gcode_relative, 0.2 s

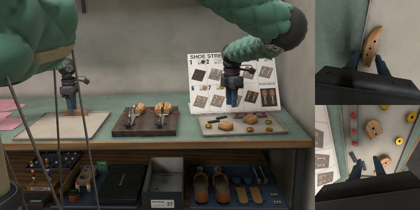R 853 -375 92, 0 0 -100, -77 -64 0, 33. L 766 387 36, 0 0 -100, -96 -29 0, 48. Base. Camera -509 -623 507, 88 38 -29, 38 -92 -5

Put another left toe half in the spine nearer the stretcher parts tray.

T2 G91 G1 X-0.2 Y-0.1 Z-6.6 A0.0 B-0.3 C0.0 S8.4
